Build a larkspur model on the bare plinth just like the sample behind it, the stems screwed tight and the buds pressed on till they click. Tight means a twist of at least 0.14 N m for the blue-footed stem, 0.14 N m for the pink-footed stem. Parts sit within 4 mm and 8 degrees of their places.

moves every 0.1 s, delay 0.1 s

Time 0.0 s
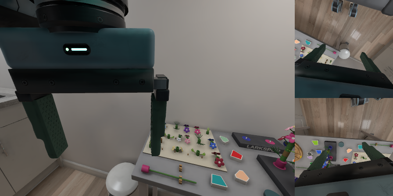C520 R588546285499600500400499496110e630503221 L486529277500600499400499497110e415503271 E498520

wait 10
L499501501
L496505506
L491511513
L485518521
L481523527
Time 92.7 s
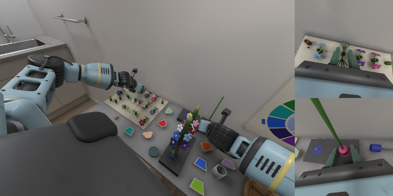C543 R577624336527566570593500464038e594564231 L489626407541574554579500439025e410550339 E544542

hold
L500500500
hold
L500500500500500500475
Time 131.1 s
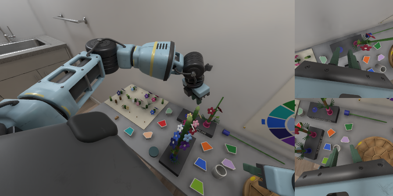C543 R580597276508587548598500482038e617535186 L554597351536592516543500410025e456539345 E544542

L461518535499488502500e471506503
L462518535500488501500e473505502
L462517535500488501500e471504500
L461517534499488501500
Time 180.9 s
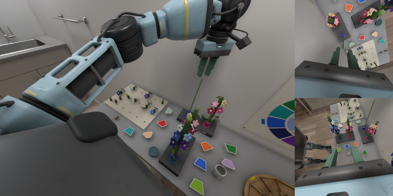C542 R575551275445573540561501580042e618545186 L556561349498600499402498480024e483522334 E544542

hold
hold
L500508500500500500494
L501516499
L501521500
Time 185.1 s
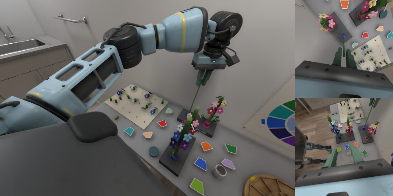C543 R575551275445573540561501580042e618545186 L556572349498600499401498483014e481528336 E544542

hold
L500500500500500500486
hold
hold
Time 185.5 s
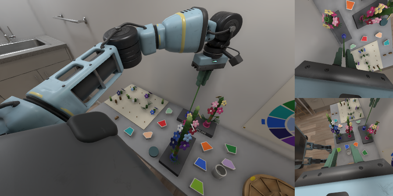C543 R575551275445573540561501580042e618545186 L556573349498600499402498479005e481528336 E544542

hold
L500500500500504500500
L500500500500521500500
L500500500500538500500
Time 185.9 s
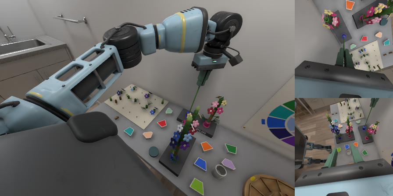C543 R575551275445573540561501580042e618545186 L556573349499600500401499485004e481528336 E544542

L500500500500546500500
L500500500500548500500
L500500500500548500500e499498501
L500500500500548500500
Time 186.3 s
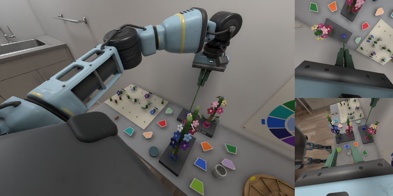C543 R575551275445573540561501580042e618545186 L556573349499600500414499551004e481528336 E544542

L500500500500548500500
L500500500500545500510
L500500500500528500500
L500500500500510500500
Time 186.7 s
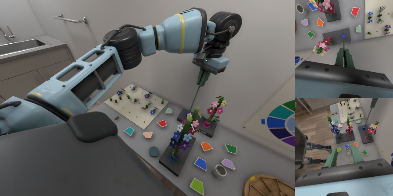C543 R575551275445573540561501580042e618545186 L556573349499600500464500593014e481529336 E544542

hold
L500500500500497500500
L500500500500480500500
L500500500500462500500
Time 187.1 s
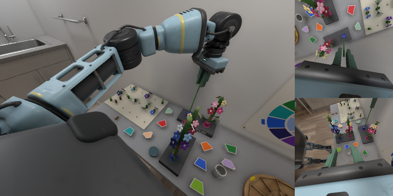C543 R575551275445573540561501580042e618545186 L556573349499600500463500593014e481529337 E544542

L500500500500453500500
L500500500500452500500
L500500500500452500500
L500500500500452500500
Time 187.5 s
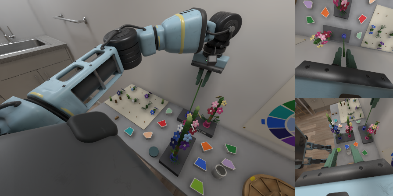C543 R575551275445573540561501580042e618545186 L556573349499600500412499548014e481529336 E544542

L500500500500452500500e500495500
L500500500500455500500
L500500500500472500500
L500501500500490500500
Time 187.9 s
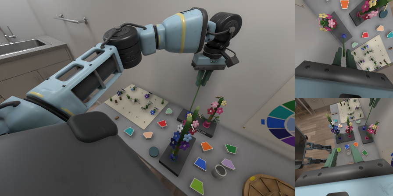C542 R575551276445573540561501580042e618546186 L556573349499600500401499483014e481528336 E544542

hold
L500500500500500500486
hold
hold
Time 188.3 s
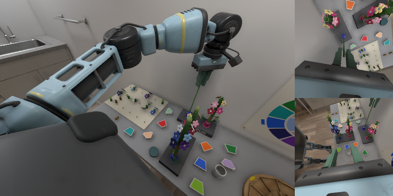C543 R575551275445573540561501580042e618546186 L556573349498600500402498479008e481528336 E544542

hold
L500500500500504500500
L500500500500520500500
L500500500500538500500
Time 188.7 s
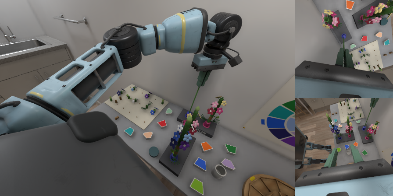C543 R575551275445573540561501580042e618546186 L556573349499600500401499485004e481528336 E544542

L500500500500546500500
L500500500500548500500
L500500500500548500500
L500500500500548500500
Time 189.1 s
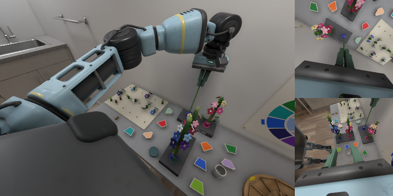C543 R575551275445573540561501580042e618546186 L556573349499600500414499551004e481529337 E544542

L500500500500548500500
L500500500500545500510
L500500500500528500500
L500500500500510501500
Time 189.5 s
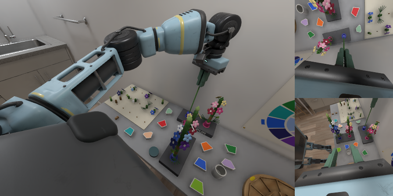C543 R575551275445573540561501580042e618546186 L556573349499600500464500593012e481530337 E544542

hold
L501500499500497500500
L500500500500480499500
L500500500500462500500e498495500
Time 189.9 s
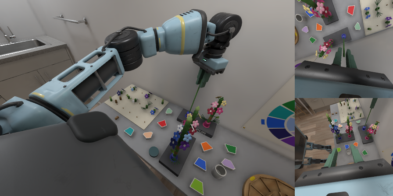C543 R575551275445573540561501580042e618546186 L556573349499600500463500593014e481530337 E544542

L500500500500453500500
L500500500500452500500
L500499500500452500500
L500500500500452500500
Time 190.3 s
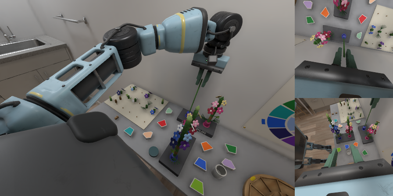C543 R575551275445573541561501580042e618545186 L556573349499600500412499548014e481528336 E544542

L500500500500452500500
L500500500500455500500
L500500500500472499500
L500500500500490499500
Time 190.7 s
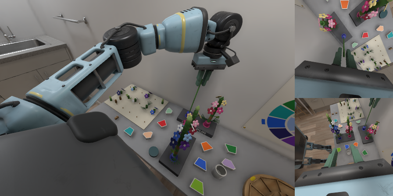C543 R575551275445573540561501580042e618545186 L556573349499600500401498483014e481528336 E544542

hold
L500500500500500500486
hold
hold
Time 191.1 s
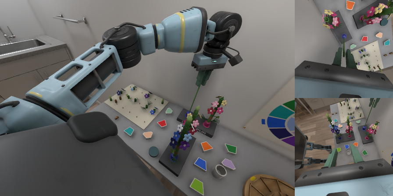C543 R575551275445573540561501580042e618545186 L556573349499600500402499480008e481528336 E544542

hold
hold
hold
L500500500500520500500
L500500500500540500500
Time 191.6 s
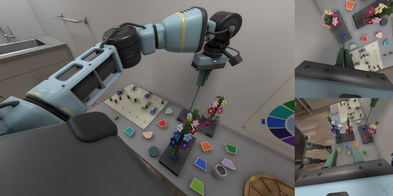C543 R575551275445573540561501580042e618545186 L556573349499600500400499491004e481528336 E544542

L500501500500548500500
L500501500500548500500
L500501500500548500500e500498501
L500501500500548500500
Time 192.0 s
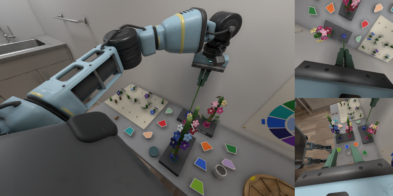C543 R575551275445573541561501580042e618545186 L556573349499600500419499559004e481528336 E544542

L500501500500548500500
L501501500500545500510
L501501500500528500500
L500500500500510500500
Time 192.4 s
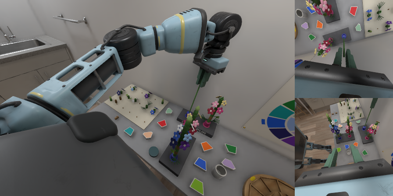C543 R575551275445573540561501580042e618545186 L556573349499600500466500594014e481529336 E544542

hold
L500499500500496500500
L500500500500480500500
L500500500500462500500
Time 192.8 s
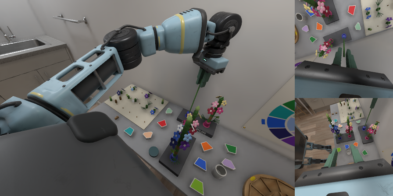C543 R575551275445573540561501580042e618545186 L556573349499600500456500590014e481529336 E544542

L500500500500454500500
L500500500500452500500
L500500500500452500500
L500500500500452500500
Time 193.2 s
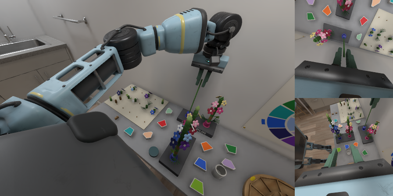C543 R575551275445573540561501580042e618545186 L556573349499600500408499540014e481529336 E544542

L500500500500452500500e499496500
L500500500500455500500
L500499500500472500500
L500501500500490500500
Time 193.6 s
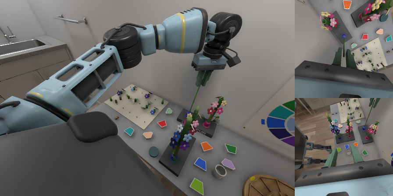C542 R575551275445573540561501580042e618546186 L556573349498600500402498481014e481528336 E544542

hold
L500500500500500500486
hold
hold
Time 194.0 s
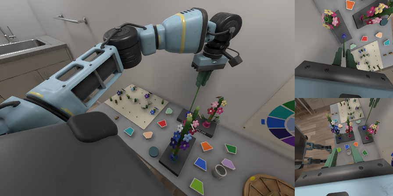C543 R575551275445573540561501580042e618546186 L556573349499600500402498479006e481528336 E544542

hold
L500500500500504500500
L500500500500520500500
L500500500500538500500
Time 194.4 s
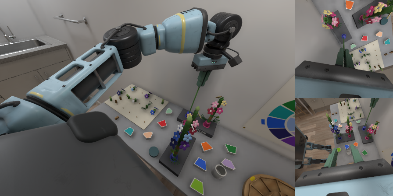C543 R575551275445573540561501580042e618545186 L556573349499600500400499492004e481528336 E544542

L500500500500546500500
L500500500500548500500
L500500500500548500500
L500500500500548500500
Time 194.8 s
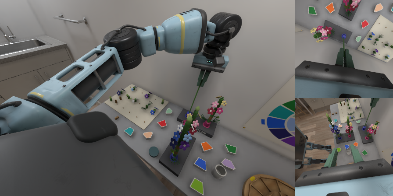C543 R575551275445573540561501580042e618545186 L556573349499600500419499559004e481529337 E544542

L500500500500548500500
L500500500500545500510
L500500500500528500500e501498500
L500500500500510500500
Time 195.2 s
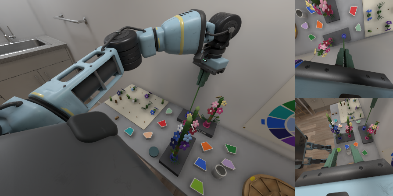C543 R575551275445573540561501580042e618545186 L556573349499600500466500594014e481530337 E544542

hold
L500500500500497500500
L500500500500480500500
L500500500500461500500
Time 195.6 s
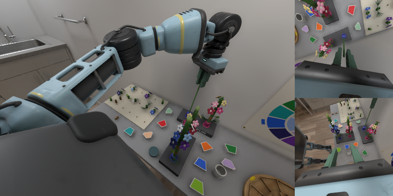C543 R575551275445573541561501580042e618545186 L556573349499600500456500590014e481529337 E544542

L500500500500453500500
L500500500500452500500
L500500500500452500500
L500500500500452500500
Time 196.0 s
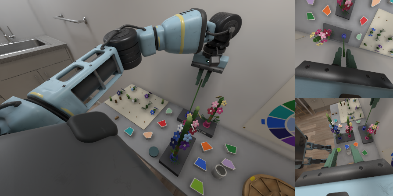C543 R575551275445573540561501580042e618545186 L556573349499600500408499540014e481529336 E544542

L500500500500452500500e500496500
L500500500500455500500
L501500500500472499500
hold
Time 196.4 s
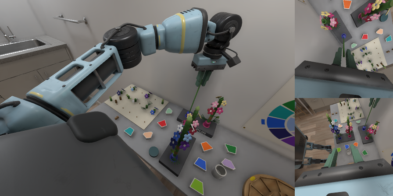C543 R575551275445573540561501580042e618545186 L556573349499600500402499481014e481528336 E544542

L500500500500499500500
L499500500500500500486
hold
L500500500
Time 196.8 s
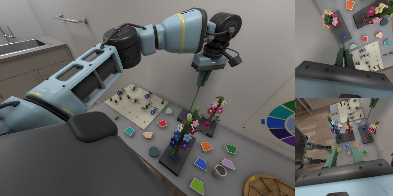C543 R575551275445573540561501580042e618545186 L556573349499600500402499480004e481528336 E544542

hold
L500500500500503500500
L500500500500520500500
L500500500500538500500
